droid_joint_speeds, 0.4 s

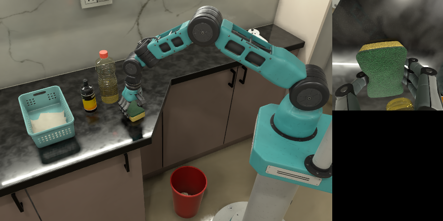R joints -3 59 74 -2 41 -49, 643 45 839, 11 4 -99, 58 81 9, 47, tips 0 -35 122, 19 27 123, 0 27 123, -19 27 124. Camera 207 900 1652, 24 -72 -65, -95 -32 1

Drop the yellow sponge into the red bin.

[0.08, -0.37, 0.36, -0.01, 0.02, -0.07, 0.70, 0.000, 0.010, -0.002, 0.000, -0.006, -0.003, 0.000, -0.003, -0.002, 0.000, -0.006, -0.002]
